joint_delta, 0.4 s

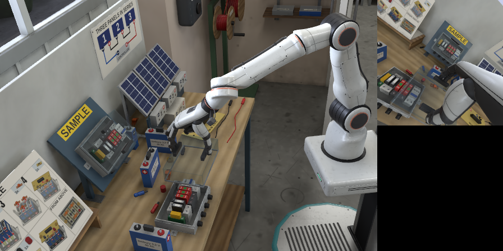R joints -12 10 103 -44 47 41, 671 70 200, -1 -1 -100, 93 -38 -1, 115, tips 22 0 177, 34 136 178, 9 136 178, -14 60 79, -31 59 72. Torso joints 510. Base. Camera 660 1188 1102, 1 -81 -58, -99 5 -9

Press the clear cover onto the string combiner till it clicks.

R419588373460578539485t504564491i498466500m499469497r500500500l501500500 B500500500
